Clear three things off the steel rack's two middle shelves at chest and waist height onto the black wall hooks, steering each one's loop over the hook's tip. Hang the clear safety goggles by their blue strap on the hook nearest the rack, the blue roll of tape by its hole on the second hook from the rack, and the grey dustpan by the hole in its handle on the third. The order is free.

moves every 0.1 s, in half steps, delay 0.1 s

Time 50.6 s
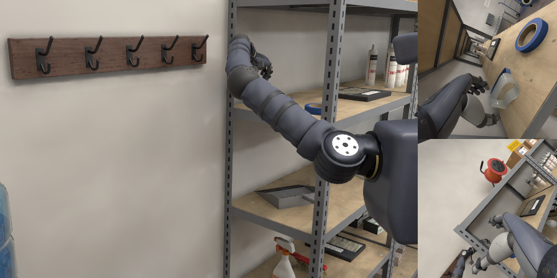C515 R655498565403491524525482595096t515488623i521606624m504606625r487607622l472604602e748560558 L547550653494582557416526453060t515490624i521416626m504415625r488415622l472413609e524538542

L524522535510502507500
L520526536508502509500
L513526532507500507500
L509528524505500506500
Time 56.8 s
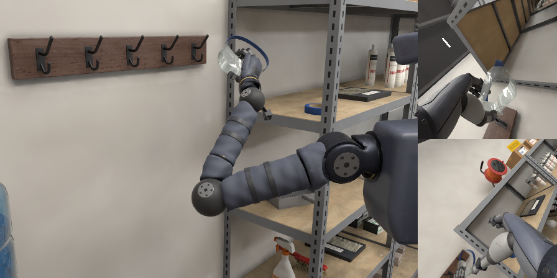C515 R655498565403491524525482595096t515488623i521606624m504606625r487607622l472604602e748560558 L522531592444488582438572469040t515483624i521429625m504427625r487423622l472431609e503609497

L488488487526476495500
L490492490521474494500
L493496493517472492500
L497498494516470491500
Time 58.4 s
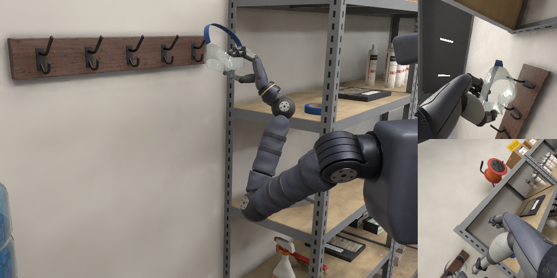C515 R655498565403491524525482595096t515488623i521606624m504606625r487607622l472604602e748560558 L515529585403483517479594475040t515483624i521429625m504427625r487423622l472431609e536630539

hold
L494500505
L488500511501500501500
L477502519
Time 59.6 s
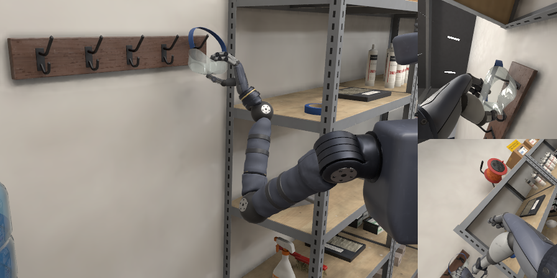C515 R655498565403491524525482595096t515488623i521606624m504606625r487607622l472604602e748560558 L501534600404479516476596484040t515483625i521429625m504428625r487423622l472431609e536631538

L485534528514498503500
L486532526514500503500
L486528524514500503500
L486526521514500503500
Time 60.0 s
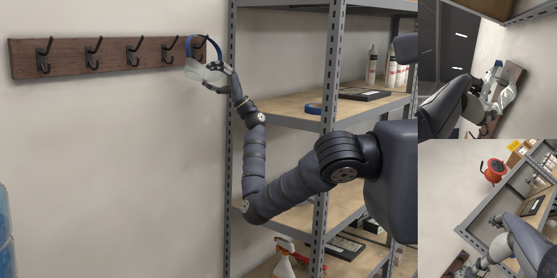C515 R655498565403491524525482595096t515488623i521606624m504606625r487607622l472604602e748560558 L498541605404474513473596494040t515483625i521429625m504428625r487423622l472431609e536632537

L489524521513500505500
L489522518513500505500
L489520518513500505500
L491520517511500503500
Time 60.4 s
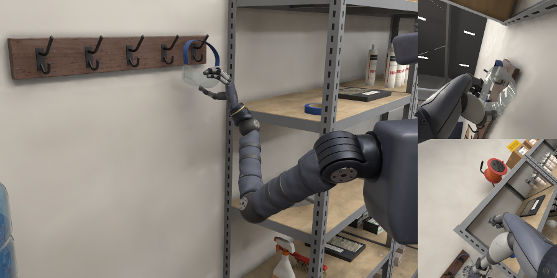C515 R655498565403491524525482595096t515488623i521606624m504606625r487607622l472604602e748560558 L496546609405470510470595503040t515483625i521429625m504428625r487423622l472431609e534630538

L492518515508500503500
L495512510507500502500
L497506506504500502500
hold
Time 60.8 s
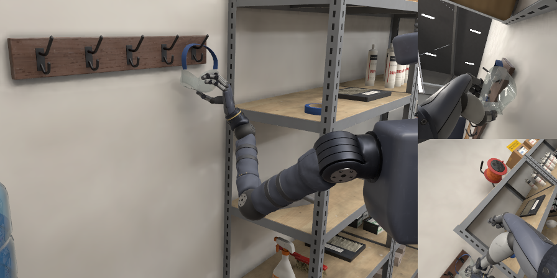C515 R655498565403491524525482595096t515488623i521606624m504606625r487607622l472604602e748560558 L494549612406467508468594509040t515483625i521429625m504428625r487423622l472431609e534629540

hold
hold
hold
L500500500501500501500t501486498i500504500m500504499
Lt500495500i500501500m500501500r500501500
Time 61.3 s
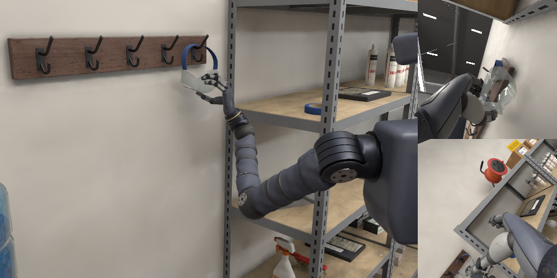C515 R655498565403491524525482595096t515488623i521606624m504606625r487607622l472604602e748560558 L494550612406467508468594509040t515483625i521429625m504428625r487423622l472431609e534628540

Lt500501500i500499500m500499500r500499500l500499500
Lt500502500i500498500m500498500r500497500l500497500
Lt500502500i500496500m500496500r500496500l500496500
Lt500503500i500496500m500495500r500495500l500495500
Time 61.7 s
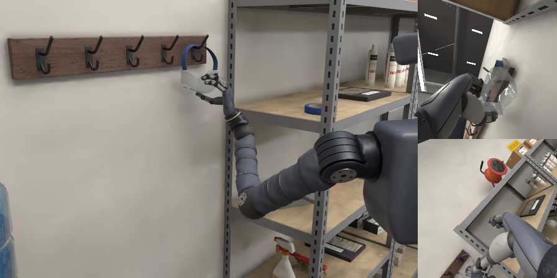C515 R655498565403491524525482595096t515488623i521606624m504606625r487607622l472604602e748560558 L494550613406466508467594510045t515486625i521427626m504426625r487422622l472429609e534628540

Lt500507500i500490500m500491500r500493500l500485500
Lt500505500r500496500l500487500
Lt500501500
hold
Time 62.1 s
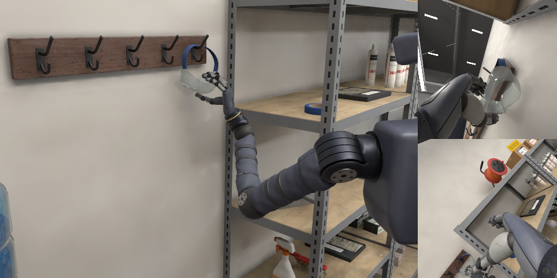C515 R656498565403491524525482595096t515488623i521606624m504606625r487607622l472604602e748560558 L494550612406466508467594510060t515492625i521417626m504417625r487415622l472415610e534628540

hold
L506500497
L514502492
L529504484
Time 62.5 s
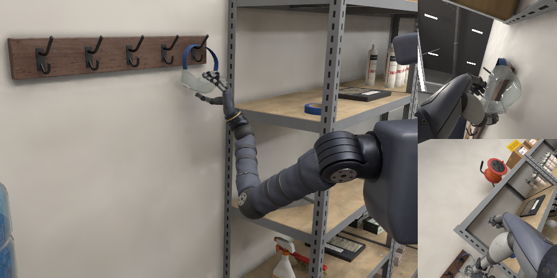C515 R655498565403491524525482595096t515488623i521606624m504606625r487607622l472604602e748560558 L495550612406466508467594510059t515491625i521417626m504417625r487415622l472414609e534629539

L542506477
L553508472
L559510470
L549508474
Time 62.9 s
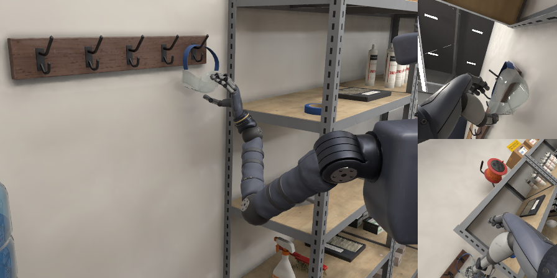C515 R655498565403491524525482595096t515488623i521606624m504606625r487607622l472604602e748560558 L504551607406467508467594510059t515491625i521417626m504417625r487415622l472414609e538634536

L535506481
L516502491
hold
hold
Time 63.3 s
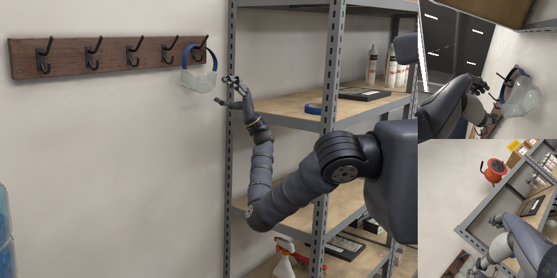C515 R656498565403491524525482595096t515488623i521606624m504606625r487607622l472604602e748560558 L511552604406467508467594510059t515491625i521417626m504417625r487415622l472414609e539636535

hold
hold
hold
hold
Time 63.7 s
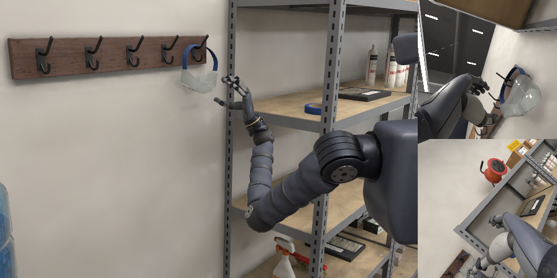C515 R655498565403491524525482595096t515488623i521606624m504606625r487607622l472604602e748560558 L510552604406466508467594510059t515491625i521417626m504417625r487415622l472414609e539636535

hold
L500500500
hold
hold
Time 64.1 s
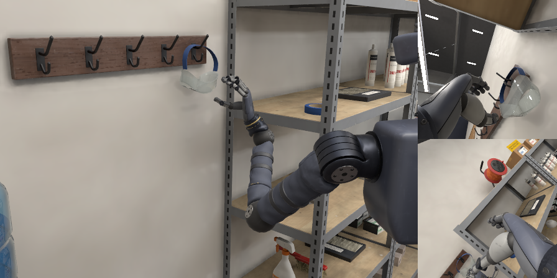C515 R655498565403491524525482595096t515488623i521606624m504606625r487607622l472604602e748560558 L510552604406466508467594510059t515491625i521417626m504417625r487415622l472414609e539636535

L503500500497502500500t500499500i500501500m500501500r500501500
L507502502494504500500t501492500i500504500m500502500r500503500l500502500
L511502500492508500500t501495500i500502500
L517502501487510501500t501483498i500509499m500505499r500504500l500504500
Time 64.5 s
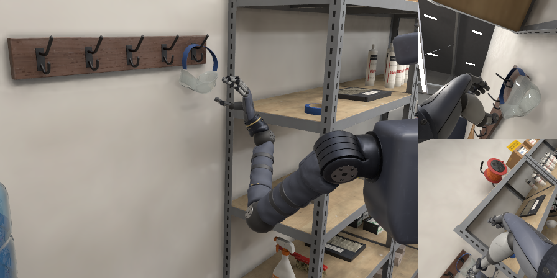C515 R656498565403491524525482595096t515488623i521606624m504606625r487607622l472604602e748560558 L511552604406467511467594508053t515487625i521419626m504418625r487417622l472415609e539637533

L523504504481514504500t500497500i500503500m500502500
L527504505479518503500t500486497i500509499m500505499r500505500l500505500
L531504504473522503500t499505500i500500501m500503500
L534504504472524505500t499503500i500501500m500503500r500504500
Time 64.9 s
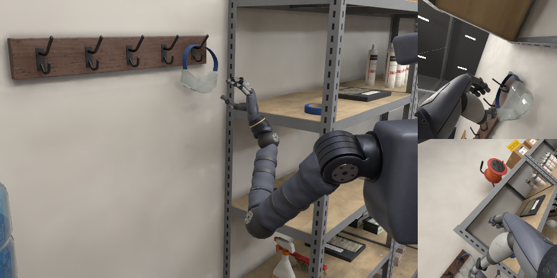C515 R655498565403491524525482595096t515488623i521606624m504606625r487607622l472604602e748560558 L517553606409468526466594498036t516475623i521426625m504422625r487422622l472420609e538640527

L537506504472524505500i500499500m500503501r500503500l500502500
L535506506470524503500t500501501i500502500r500503500l500503500
L537504507470524503500t501497500i500503500m500499500
L537504507472524505500t501487498i500508499m500502499
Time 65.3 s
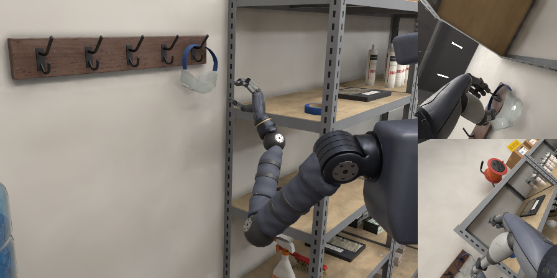C515 R656498565403491524525482595096t515488623i521606624m504606625r487607622l472604602e748560558 L524555608416474548462591484039t515480624i521426625m504426625r487426622l472424609e536642521

L534504507472524505500t501500500i501500500m500502500e447472475
L534504507470524503500t500503500i500498500m500502500e434458476
L534504507470524503500e431446479
L535504508470524503500e431438482
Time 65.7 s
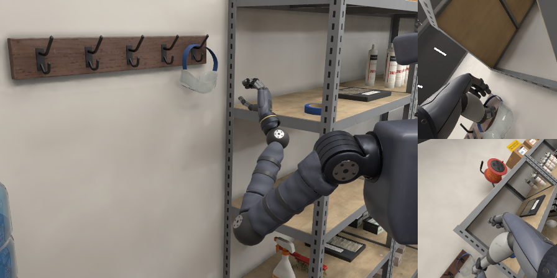C515 R656498565403491524525482595096t515488623i521606624m504606625r487607622l472604602e748560558 L532556610427483566455585472035t515478624i521428625m504427625r487426622l472424609e524634516

L535504508470526503500
L535504508470526503500
L534504510470524503500
L535504511470524503500
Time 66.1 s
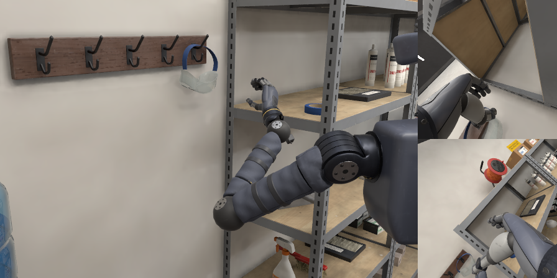C515 R655498565403491524525482595096t515488623i521606624m504606625r487607622l472604602e748560558 L540557612440497580447576463037t515479624i521427625m504427625r487426622l472424609e511619513

L535502511470524503500
L534502510470526503500
L534502510470526503500
L535502508469524502500
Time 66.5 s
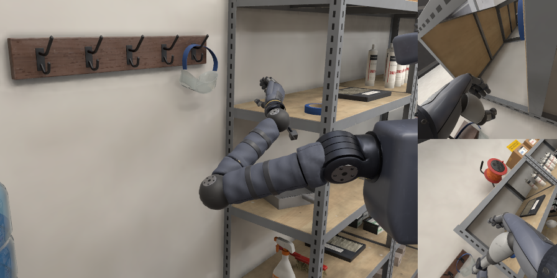C515 R655498565403491524525482595096t515488623i521606624m504606625r487607622l472604602e748560558 L548559615455514588438566458037t515479624i521427625m504427625r487426622l472424609e503602513

L534500510469522502500
L532500508469524502500
L532498508467524500500
L532496508467522500500
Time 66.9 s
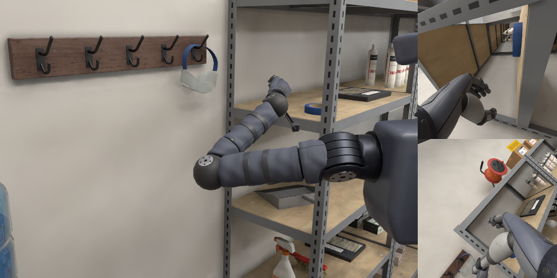C515 R656498565403491524525482595096t515488623i521606624m504606625r487607622l472604602e748560558 L556560617469534589429555455037t515479624i521427625m504427625r487426622l472424609e501592516

L534496507467522500500
L534496507467522500500
L532496505467520500500
L534494507467520500500
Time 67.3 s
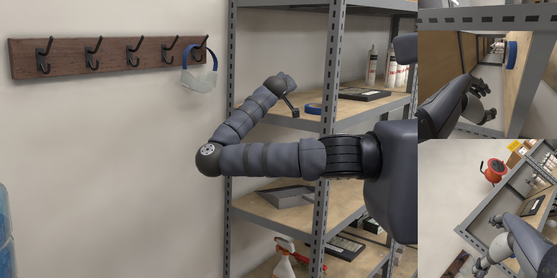C515 R655498565403491524525482595096t515488623i521606624m504606625r487607622l472604602e748560558 L563559618482554582422543455037t515479624i521427625m504427625r487426622l472424609e504587526

L534494507467520500500
L532496508467520500500
L532496508467520500500
L534494507467522500500
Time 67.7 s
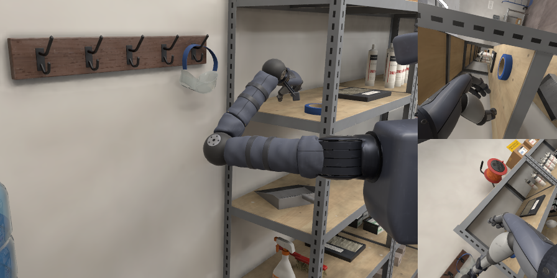C515 R655498565403491524525482595096t515488623i521606624m504606625r487607622l472604602e748560558 L570559619493572569415532457037t515479624i521427625m504427625r487426622l472424609e510583539

L534494507467520500500
L532496508467520500500
L528496510470518500500
L527496508473516500500
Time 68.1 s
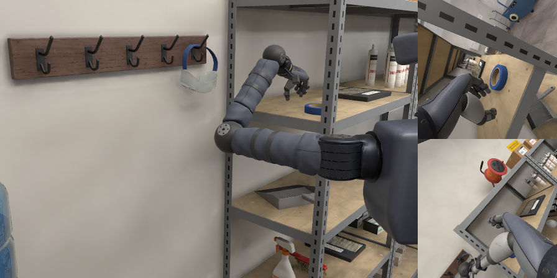C515 R655498565403491524525482595096t515488623i521606624m504606625r487607622l472604602e748560558 L577559620502587550409522465037t515479624i521427625m504427625r487426622l472424609e519577550

L522498506479514501500
L518498505483510499500
L511498503487506501500
L507498502493504501500
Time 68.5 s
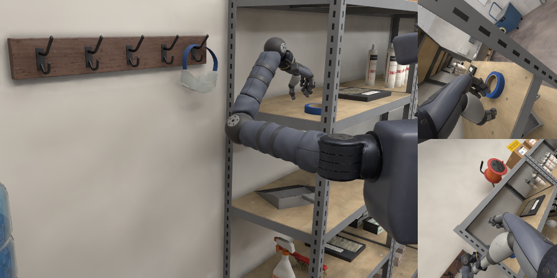C515 R656498565403491524525482595096t515488623i521606624m504606625r487607622l472604602e748560558 L582559621506593536406517470037t515479624i521427625m504427625r487426622l472424609e525573556

hold
hold
L499500499500500500500
hold
L500500500
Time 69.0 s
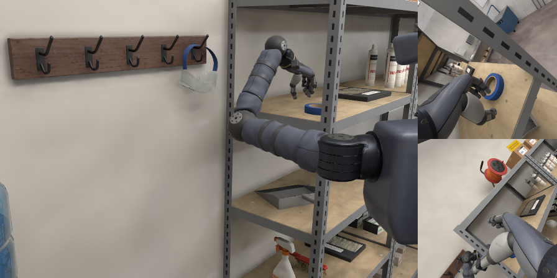C515 R655498565403491524525482595096t515488623i521606624m504606625r487607622l472604602e748560558 L583558621506594534406516471037t515479624i521427625m504427625r487426622l472424609e525573556

L506502503
L510506507
L518510513
L525514521
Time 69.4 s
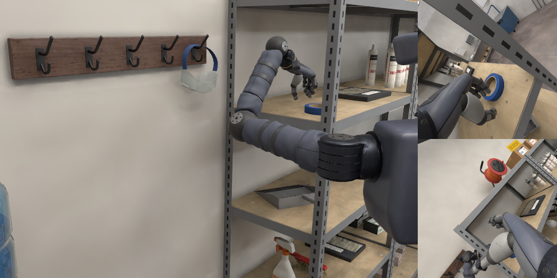C515 R655498565403491524525482595096t515488623i521606624m504606625r487607622l472604602e748560558 L584559623506594534406516471037t515479624i521427625m504427625r487426622l472424609e527573557

L532518525
L532522525
L526524522
L518526516
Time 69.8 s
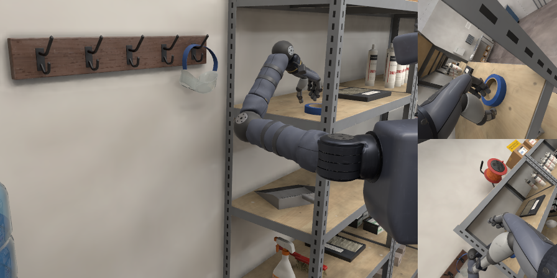C515 R656498565403491524525482595096t515488623i521606624m504606625r487607622l472604602e748560558 L591564628505594534406516471037t515479624i521427625m504427625r487426622l472424609e531575560

L510528510
L504528507
L503526506
L501522504
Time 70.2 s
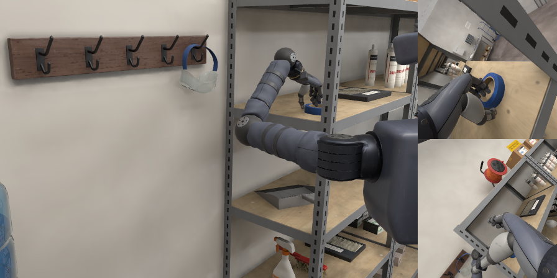C515 R655498565403491524525482595096t515488623i521606624m504606625r487607622l472604602e748560558 L592570630506594534406516471037t515479624i521427625m504427625r487426622l472424609e531578561

L500516503
L500508503
L500504500
hold
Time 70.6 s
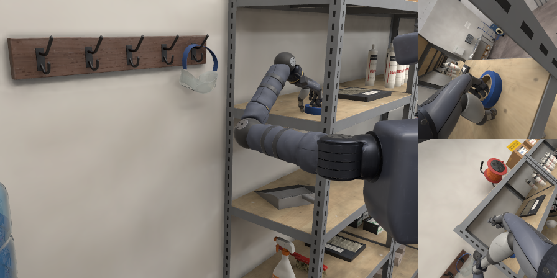C515 R656498565403491524525482595096t515488623i521606624m504606625r487607622l472604602e748560558 L592572631506594534406516471037t515479624i521427625m504427625r487426622l472424609e531579560

hold
L500500500t500497500i500504500m500504500r500504500l500504500
Lt500496500r500505500l500505500
Li500505500m500505500r500505500
Lt500497500i500505500m500505500r500505500l500505500
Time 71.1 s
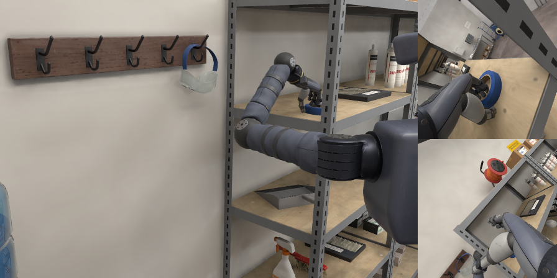C515 R656498565403491524525482595096t515488623i521606624m504606625r487607622l472604602e748560558 L592572631506594534406516471030t515476624i521431625m504431625r487431622l472429609e531580560

Lt500497500i500505500m500504500r500505500l500505500
Li500505500m500505500r500505500l501505500
Lt500497500i500505500m500505500r500499500l501506500
Lt500497500i500505500m500505500l500506500
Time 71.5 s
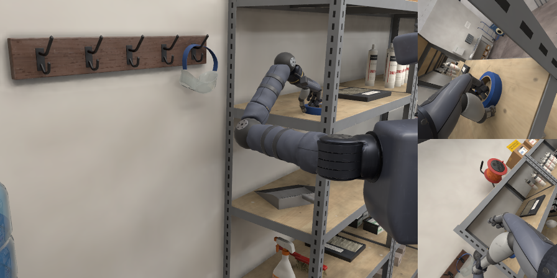C515 R656498565403491524525482595096t515488623i521606624m504606625r487607622l472604602e748560558 L592572631506594534406516471021t515473624i521437625m504437625r487435622l473435609e531580560

Lt500497500i500505500m500505500l500506500
Lt500496500i500505500m500505500l500506500
Li500501500m500505500l500506500
Lt499501500m500505500l500506500
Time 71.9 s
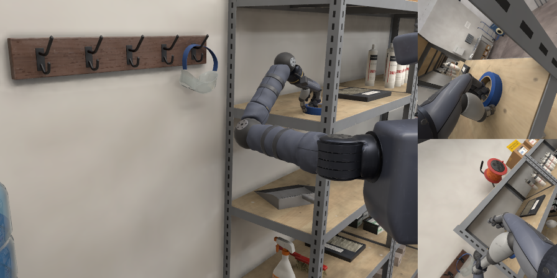C515 R656498565403491524525482595096t515488623i521606624m504606625r487607622l472604602e748560558 L592572631506594534406516471014t515471624i521441626m504442626r487433622l472443610e531580560

Lt500490498i500506498m500502499r500502500l500503500
Lt502479493i499512496m500504497r500503499
Lt503470489i499515494m501506496r500504499
Lt503473489i499515494r500503499
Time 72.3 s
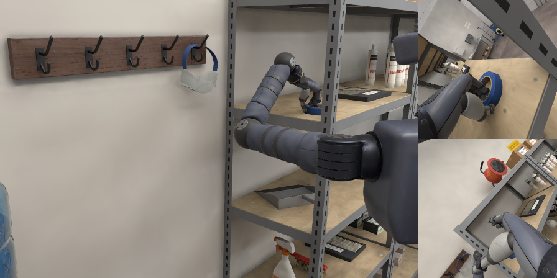C515 R655498565403491524525482595096t515488623i521606624m504606625r487607622l472604602e748560558 L592572631506594534406516471011t515468624i520442625m504442625r487435621l472446610e531580560

Lt503474490i500516494m501509496l500501500
Lm500510496r501502500
hold
hold
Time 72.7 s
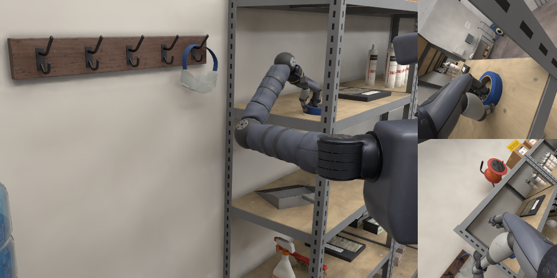C515 R656498565403491524525482595096t515488623i521606624m504606625r487607622l472604602e748560558 L592572631506594534406516471011t516468624i522442626m504442626r488436621l472447610e531580560

L500496500
L500488500
L500478500
L499468499
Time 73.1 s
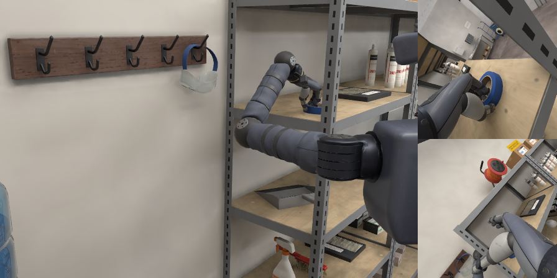C515 R655498565403491524525482595096t515488623i521606624m504606625r487607622l472604602e748560558 L592570631506594534406516471011t516468624i522442626m504442626r488436621l472447610e531578561

L493460493503498500500i498516493r500503499
L482456487507496502500
L467454479513492505500e471474478
L453458470517488506500e459482467
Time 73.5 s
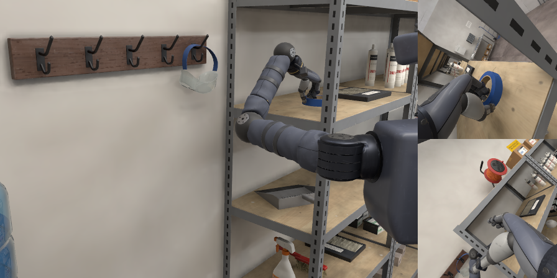C515 R656498565403491524525482595096t515488623i521606624m504606625r487607622l472604602e748560558 L589561629503592538406516469010t516468624i522443626m504443626r488437621l472447610e529573559

L436462461522484509500
L427468456525480509500
L421468453528480510500
L421472453528480512500
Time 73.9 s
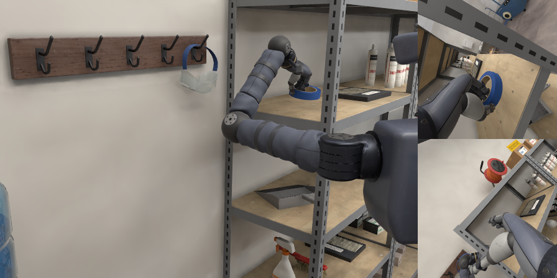C515 R655498565403491524525482595096t515488623i521606624m504606625r487607622l472604602e748560558 L573554621491584554410516459010t516468624i522443626m504443626r488437621l472447610e517573548

L421470453528478512500
L424470453528478512500
L423470452529480511500
L421472453528480512500
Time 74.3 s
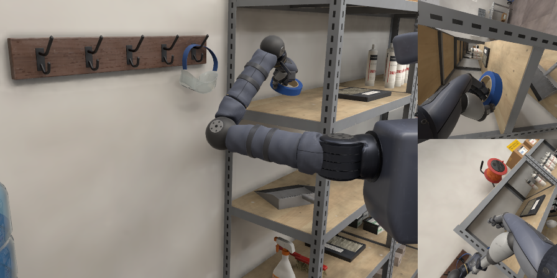C515 R656498565403491524525482595096t515488623i521606624m504606625r487607622l472604602e748560558 L556547611474569568416518449010t516468624i522443625m504443626r488437621l472447610e507574533

L421472453526480511500
L421470450524482511500
L420468449521484511500
L421464448519484509500
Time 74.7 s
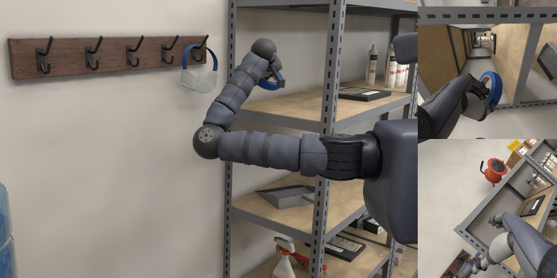C515 R655498565403491524525482595096t515488623i521606624m504606625r487607622l472604602e748560558 L538540601459553574422521442010t516468624i522443625m504443626r488437621l472447610e499575515

L423462446515486508500
L421462445512488508500
L420462443512488508500
L419462442512488508500
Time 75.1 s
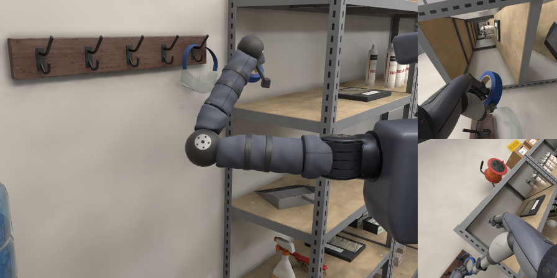C515 R655498565403491524525482595096t515488623i521606624m504606625r487607622l472604602e748560558 L521532590449543575426523437010t516468624i522443625m504443626r488437621l472447610e496573496

L419462442511488506500e503492418
L420460443511488506500e505496432
L421460445512488508500e508500438
L421460445512488508500
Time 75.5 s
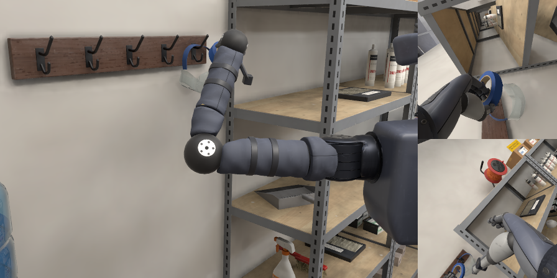C515 R655498565403491524525482595096t515488623i521606624m504606625r487607622l472604602e748560558 L503523577441533574430525433010t516468624i522443625m504443626r488437621l472447610e498572480

L421464445511490506500
L426464446511490506500
L437468455510490507500
L449474466508492506500
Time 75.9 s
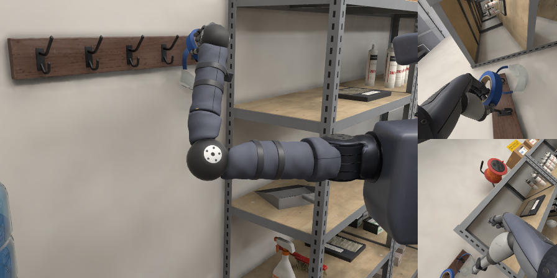C515 R655498565403491524525482595096t515488623i521606624m504606625r487607622l472604602e748560558 L488515566434525571434528430010t516468624i522443625m504443626r488437621l472447610e500572471

L465484477506494503500t501474490m501510495
L479490486
L490494493
hold
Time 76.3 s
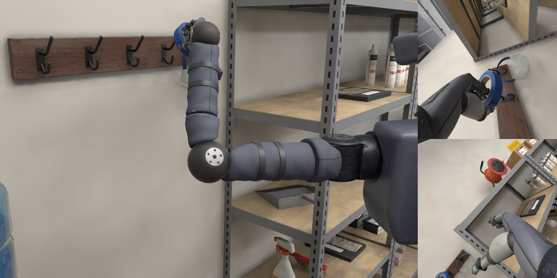C515 R655498565403491524525482595096t515488623i521606624m504606625r487607622l472604602e748560558 L482513563432522570436528429010t516468624i522443625m505443626r488437621l472447610e500573470

hold
hold
L497500506
L492500512501498501500
L484498523500498503500
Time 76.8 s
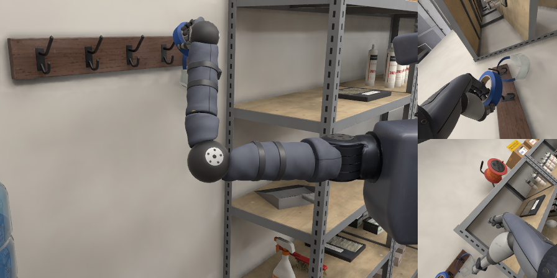C515 R655498565403491524525482595096t515488623i521606624m504606625r487607622l472604602e748560558 L481513564432521570436528429010t516468624i522443625m505443626r488437621l472447610e500572470

L475498532499496501500
L467502538500496503500
L466506543500496503500
L468514536503496506500
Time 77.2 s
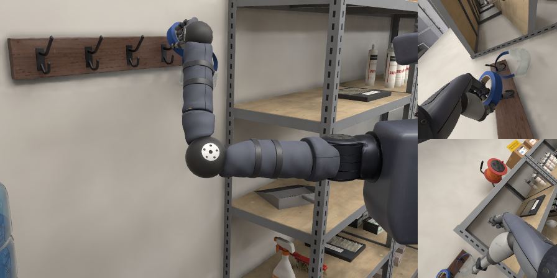C515 R655498565403491524525482595096t515488623i521606624m504606625r487607622l472604602e748560558 L475513571430521568437526427010t516468624i522443625m505443626r488437621l472447610e498572478

L472522529504498507500
L477528522507498507500
L481534518508500509500
L482536516512500513500
